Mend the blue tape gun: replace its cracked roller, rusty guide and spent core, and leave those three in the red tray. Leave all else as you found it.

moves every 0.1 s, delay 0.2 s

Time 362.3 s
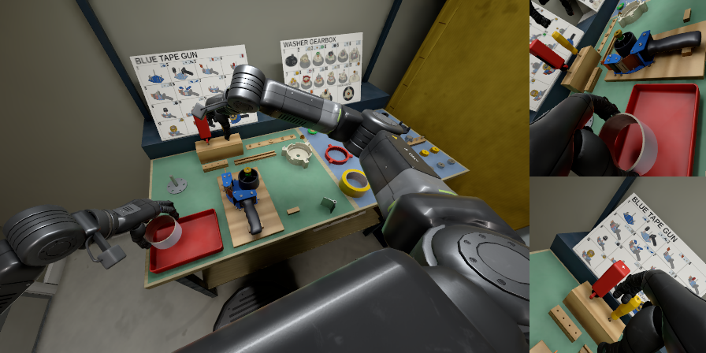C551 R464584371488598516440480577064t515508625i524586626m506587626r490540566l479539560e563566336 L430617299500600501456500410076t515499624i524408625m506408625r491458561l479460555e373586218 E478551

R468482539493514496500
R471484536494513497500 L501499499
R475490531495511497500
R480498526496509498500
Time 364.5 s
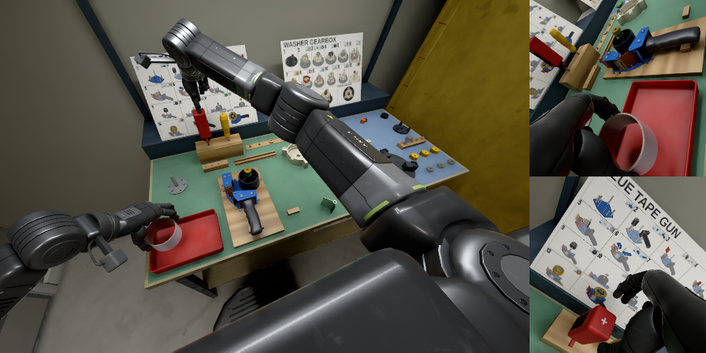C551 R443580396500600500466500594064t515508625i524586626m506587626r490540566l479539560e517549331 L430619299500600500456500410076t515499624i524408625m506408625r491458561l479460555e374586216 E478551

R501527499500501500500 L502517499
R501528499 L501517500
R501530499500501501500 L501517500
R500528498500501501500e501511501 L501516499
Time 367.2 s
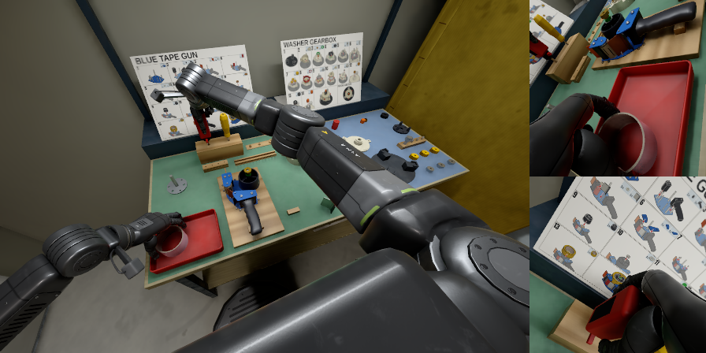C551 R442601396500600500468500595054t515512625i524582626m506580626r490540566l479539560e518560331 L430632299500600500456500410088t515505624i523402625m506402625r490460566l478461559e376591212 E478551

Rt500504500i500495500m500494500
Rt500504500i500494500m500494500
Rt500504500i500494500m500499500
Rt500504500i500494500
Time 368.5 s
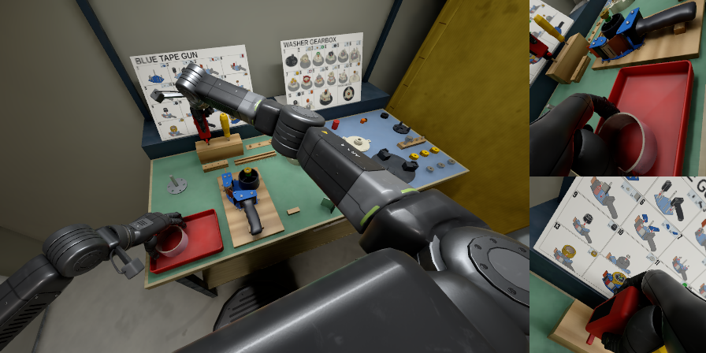C551 R442601395500600500468500595035t515521624i524571625m506571625r490540562l479539556e519560331 L430632299500600500456500410088t515505624i523402625m506402625r490460566l478461559e376591212 E478551

R502487500 L501487500
R501475500r500501498l500501498 L502476500
R501464499 L502468500500500500500
R501460498 L503465500499499499500t500497500i500502500m500502500
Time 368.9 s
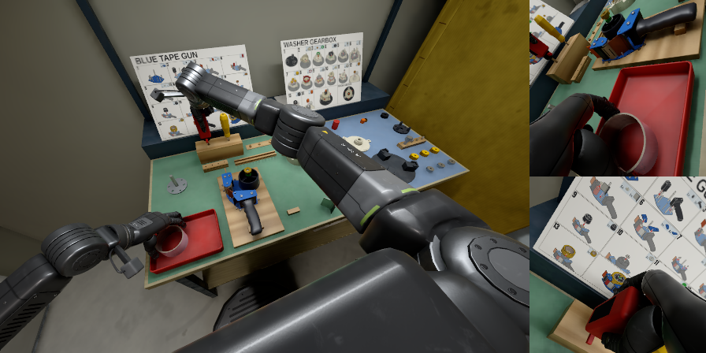C551 R443600396500600500468500595035t515521624i524571625m506571625r490540559l479540553e519559331 L430631299500600500456500410088t515505624i523402625m506402626r490460566l478461559e376590213 E478551

R501459499r500501498l500501499 L505461504499497497500t501493501i500504501
R503461498 L508458508498496495500t500498500i500501500m500501500
R508466492500499500500 L509453511497494493500
R514471484r499502499 L511450513496492492500
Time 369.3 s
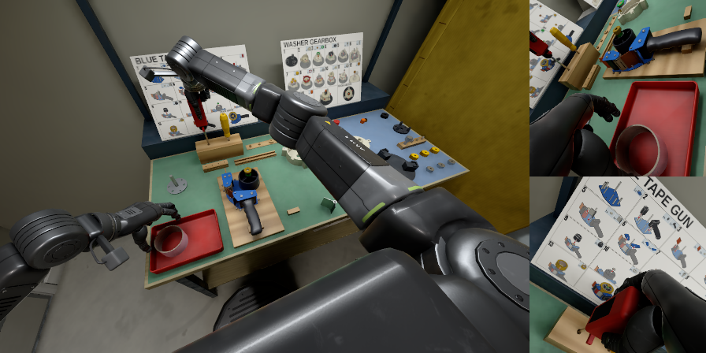C551 R442585396500600500468500595035t515521624i524571625m506571625r490541557l478541552e517552331 L431617300502600500457501410084t515502624i523404625m506403625r490460566l478461559e374587217 E478551

R523481473500497500500e536501513 L513451514496491491500t500501500
R531489463500496500500 L515453516496490490500
R537495456499496500500 L518456520496487487500
R536496455499496500500 L522462524496484483500
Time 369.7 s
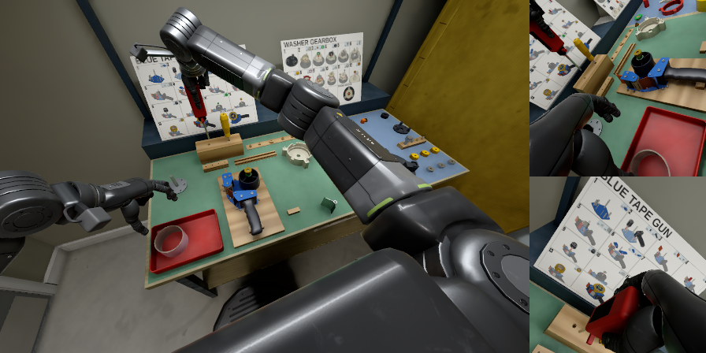C551 R447574390500600501466499594035t515521624i524571625m506571625r490543556l478542551e525549334 L435598304513599496467500406084t515503624i523404625m506404625r490460566l478461559e375584230 E478551

R536496455499496500500 L523470527497482480500
R535496455499495500500e539508502 L524479529498480479500
R536495454499495499500e537503501 L525486529500480478500
R536496454499495499500e534503499 L527492528502480478500
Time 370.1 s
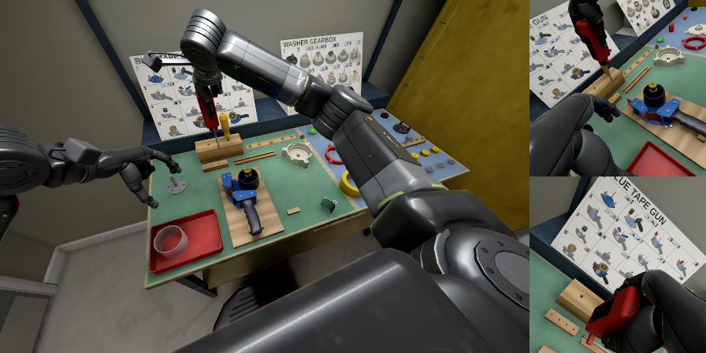C551 R461573372499600501461499592035t515521624i524571625m506571625r490543556l478542551e544554338 L443582314536593495488500401084t515503624i523404625m506404625r490460566l478461559e378583245 E478551

R533497459499496499500e529504498 L527498528503480478500
R527495465499497500500e522503497 L527499528504480479500
R520497474e516501498 L526503527505480480500
R514498481499498500500 L525502526507480480500
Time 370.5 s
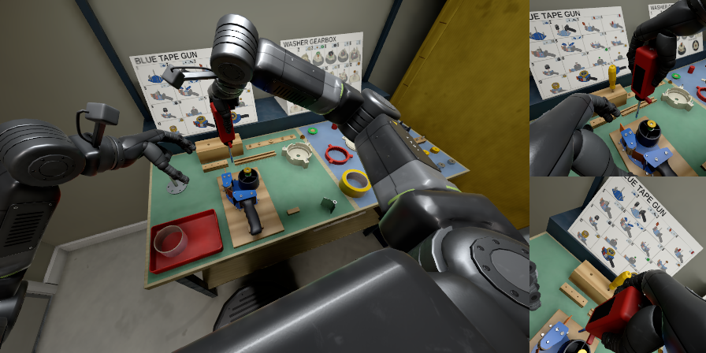C551 R475572354499600501455499589035t515521624i524571625m506571625r490543556l478542551e558556337 L455578327563577511516500401084t515503624i523404625m506403625r490460566l478461559e386590252 E478551

R508499489 L522502521507483483500
L519501516507487487500
L519506513504492493500
L521511512
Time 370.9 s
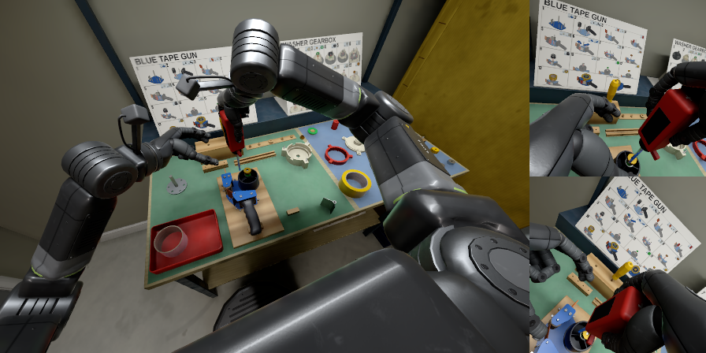C551 R481572346499600501452499588035t515521624i524571625m506571625r490543556l478542551e564557337 L465578339575556534541499409084t515503624i523404625m506403625r490460566l478461559e398603255 E478551

L523514512
L524515512501500500500
L517512511
L508507510
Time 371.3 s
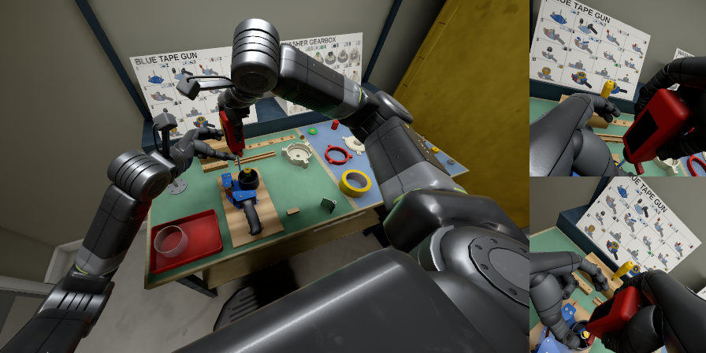C551 R481572346500600500452500588035t515521624i524571625m506571625r490543556l478542551e563557337 L474582345576550541548499412084t515503624i523404625m506403625r490460566l478461559e408608257 E478551

L499502510
L495499509
L495498506e496496504
Lt500496501
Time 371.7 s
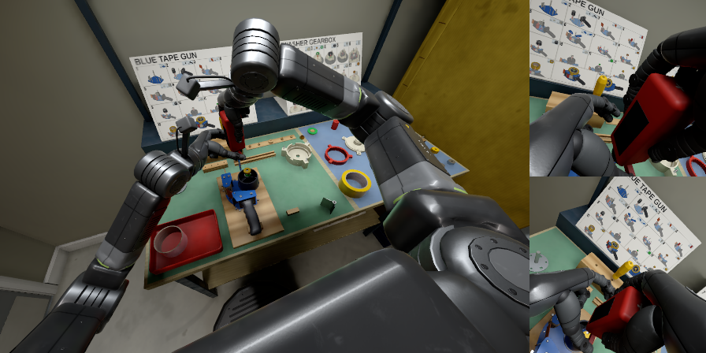C551 R481572346499600500452499588035t515521624i524571625m506571625r490543556l478542551e563557336 L478586350576550541547500412087t515505624i523404625m506403625r490460566l478461559e412610259 E478551

Lt501495501
hold
Lt501494501
Lt501494501e488490503
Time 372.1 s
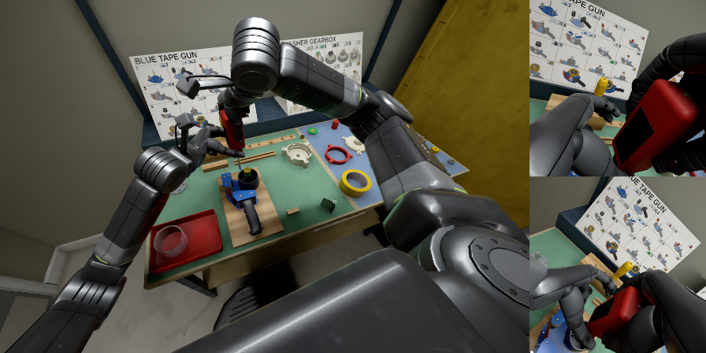C551 R481571346499600501453499588035t515521624i524571625m506571625r490543556l478542551e563557336 L477585351576550541548500412087t515506624i523404625m506403625r490460566l478461559e412608260 E478551

Le475479505
Lt500494501e469472506
Le471469506
Rt507549476i496472490 Le474468506
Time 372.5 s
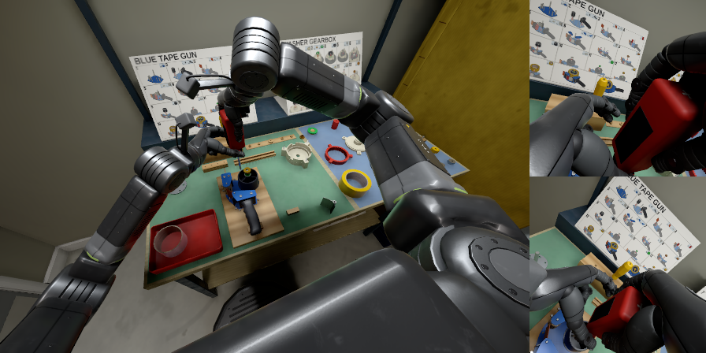C551 R481571346499600501453499588035t515521624i524571625m506571625r490543556l478542551e563557336 L477585351576550541548500412085t515504624i523404625m506403625r490460566l478461559e407605261 E478551

Lt501494501e480474505
hold
hold
hold
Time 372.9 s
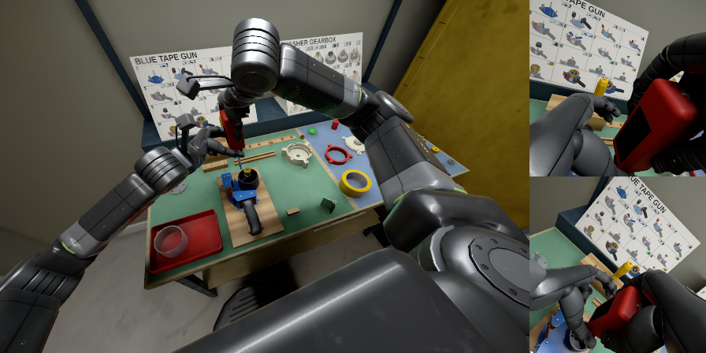C551 R481571346499600501453499588035t516521624i521572625m505571625r490543556l478542551e564557336 L477585351576550541548500412084t514503624i523404625m506403625r490460566l478461559e397593263 E478551

L502499493
L503497486
L496493482
L485487483500501501500t500502500
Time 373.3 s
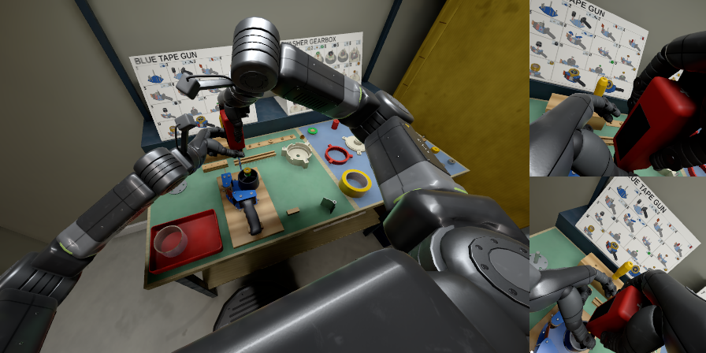C551 R481571346499600500452499588035t517521624i521572625m505570625r490543556l478542551e563557336 L478585350576550541548500412081t515500625i523404625m506403625r490460566l478461559e396593263 E478551

Rt503550476m500476490 L473485489499504503500t500504500e474478488
R498498500500499500500 L467487497497508506500
R490502505499492500500 L468496514495516510500
R481507510499485500500t502550475i500472490 L472505529494523514500t500501499
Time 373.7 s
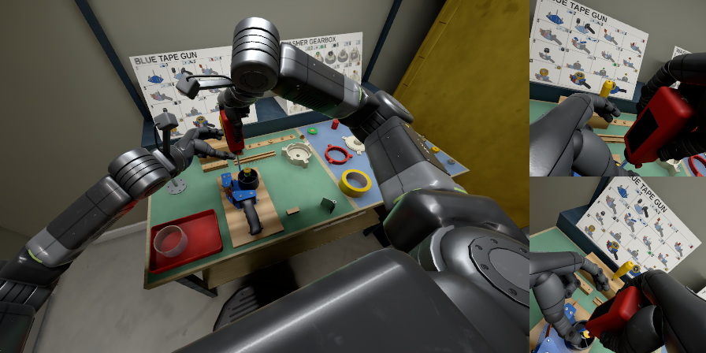C551 R481571346499600500452500588035t518521624i521572625m504570625r490543556l478542551e563557337 L471581345576553538545501411082t515501625i523404625m506403625r490460566l478461559e390590259 E478551

R477513514499480500500 L476509538495525517500
R477516515499479501500 L479510537497526518500
R483518511500484501500 L482511529499527519500
R490517505500490501500 L484512520501527519500
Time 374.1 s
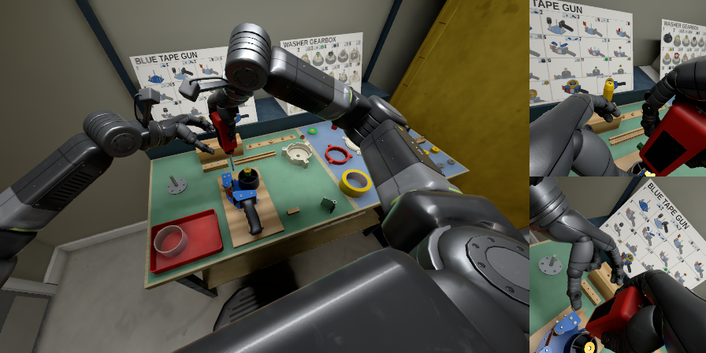C551 R474576351500600498434501575035t515521624i523571625m505571625r490543556l478542551e562559337 L460584356571570511515500401084t515502624i523404625m506403625r490460566l478461559e385574262 E478551

R496510500 L486513508503526519500
L487513499504526518500
R500498498 L487513490506526518500
L488514483508526518500
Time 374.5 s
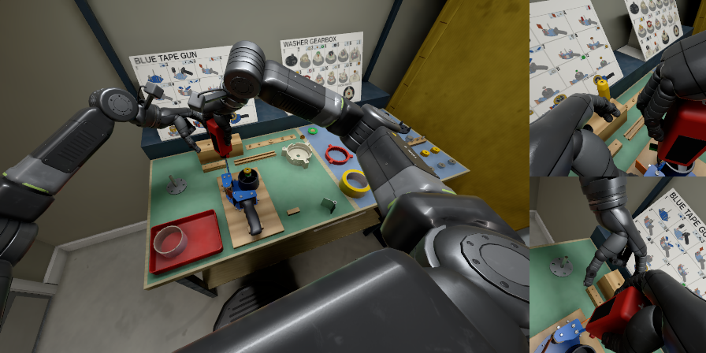C551 R469582353500600498425502567035t515521624i523571625m505571625r490543556l478542551e561564335 L453590362553584490482500402084t515503624i523404625m506403625r490460566l478461559e392567272 E478551

L489514474509526517500
L490514468510526516500
L490514461511526515500
L491514459512525513500
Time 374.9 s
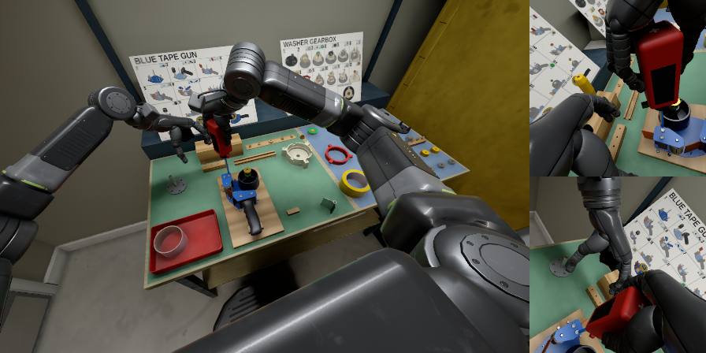C551 R469582353499600498425501567035t515521624i523571625m505571625r490543556l478542551e561564336 L446597354522596485444500417084t515503624i523404625m506403625r490460566l478461559e392566273 E478551

L493512463511522510500
L495509471508517507500
L497505484504509504500
Le497498497
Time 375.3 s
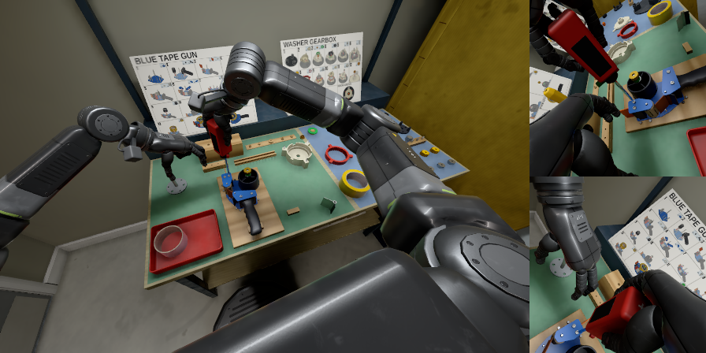C551 R469582353499600498425501567035t515521624i523571625m505571625r490543556l478542551e561564336 L442603340502600498420500440084t515503624i523404625m506403625r490460566l478461559e384569264 E478551

L501499499500501500500
hold
hold
Rt504549476m501475489
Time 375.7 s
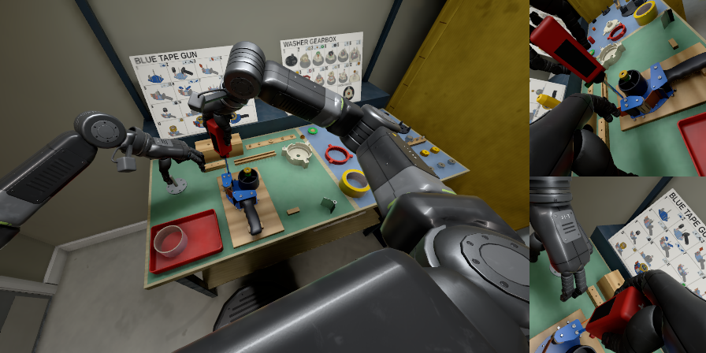C551 R469582353500600498425501567035t515521624i523571625m505571625r490543556l478542551e561564336 L441604338500600500416500445084t515503624i523404625m506403625r490460566l478461559e382569261 E478551

L500499499
R500498498
R499498498
hold
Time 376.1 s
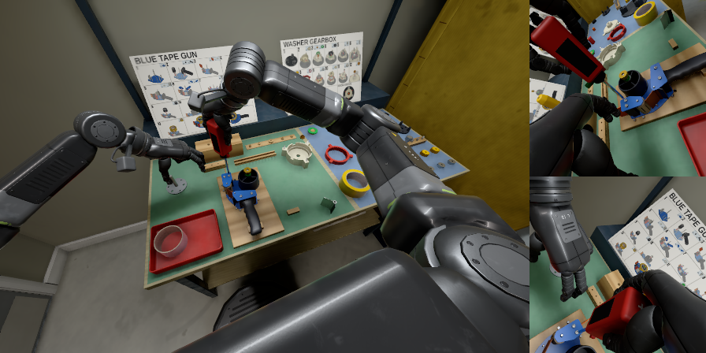C551 R469582353499600498426501567035t513521624i525570625m509571625r490543556l478542551e561564336 L441604338500600500416500445084t515503624i523404625m506403625r490460566l478461559e382569261 E478551

Rt508550476i496475491
hold
Rt510550476
R501498499500503500500
R500500500499509501500
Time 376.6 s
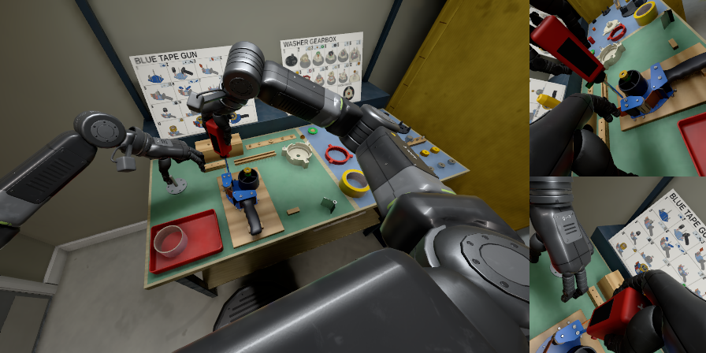C551 R469582353500600498426501567035t511521624i525570625m509571625r490543556l478542551e560564336 L441604338500600500417500445084t515503624i523404625m506403625r490460566l478461559e382569261 E478551

R500500501498510501500
hold
R501498500500502500500t510550476
hold
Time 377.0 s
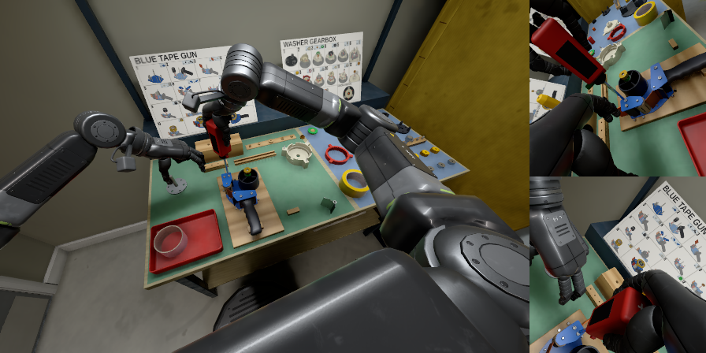C551 R469582353498600496432502573035t513521624i525570625m509571625r490543556l478542551e559564336 L441604338500600500417500445084t515503624i523404625m506403625r490460566l478461559e382569261 E478551

hold
R500499498
R500502499500499499500
R500505499t509551475m496474488
